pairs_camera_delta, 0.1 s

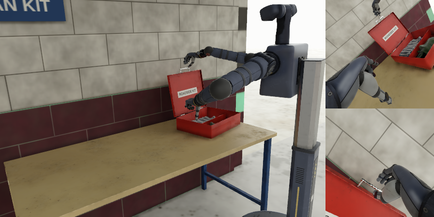R 197 -357 2123, -38 72 58, -63 -66 41, 28, tips 15 25 124, 21 68 125, 4 68 125, -13 68 122, -27 71 110. L 188 24 1626, -9 77 64, 27 63 -72, 72, tips 15 12 123, 15 -105 124, 7 -44 74, -10 -40 67, -21 -39 60. Base. Camera 697, -4 -97 -25

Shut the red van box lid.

R: position x=-8 y=+0 z=+9 rotation rx=+0.4 ry=+1.3 rz=+0.6 grip=-1 thumb thumb_x=+0 thumb_y=+0 thumb_z=+0 index index_x=+0 index_y=-1 index_z=+0 middle middle_x=+0 middle_y=+0 middle_z=+0 ring ring_x=+0 ring_y=+0 ring_z=+0 little little_x=+0 little_y=+0 little_z=+0 | L: position x=+1 y=+0 z=-3 rotation rx=+0.0 ry=-0.6 rz=-0.1 grip=-1 thumb thumb_x=+0 thumb_y=-1 thumb_z=+0 index index_x=+0 index_y=+0 index_z=+0 middle middle_x=+0 middle_y=+0 middle_z=+0 ring ring_x=+0 ring_y=+0 ring_z=+0 little little_x=+0 little_y=+0 little_z=+0 | base forward=+0 left=+0 turn_left=+0.0
